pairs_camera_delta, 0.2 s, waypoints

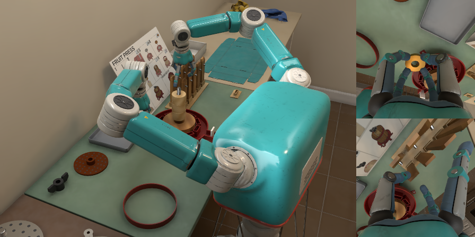R 26 -196 1625, 8 68 73, 92 24 -32, 32, tips 0 -22 123, 92 0 112, 0 23 123, -96 0 108. L -142 15 1379, -1 81 59, -73 -41 55, 32, tips 0 22 123, 23 0 122, 0 -24 122, -23 0 122. Base. Camera 1760, 0 -81 -59

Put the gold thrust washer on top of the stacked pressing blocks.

R: position x=+0 y=+0 z=+0 rotation rx=+0.0 ry=+0.0 rz=+0.0 grip=+1 thumb thumb_x=+0 thumb_y=-1 thumb_z=+0 index index_x=+4 index_y=+0 index_z=-4 middle middle_x=+0 middle_y=+0 middle_z=+1 ring ring_x=+0 ring_y=+0 ring_z=+0 | L: position x=+39 y=-52 z=-2 rotation rx=-0.5 ry=-0.9 rz=-1.0 grip=-14 thumb thumb_x=+0 thumb_y=-22 thumb_z=-12 index index_x=-30 index_y=+0 index_z=-17 middle middle_x=+0 middle_y=+31 middle_z=-18 ring ring_x=+30 ring_y=+0 ring_z=-18 | base forward=+0 left=+0 turn_left=+0.0
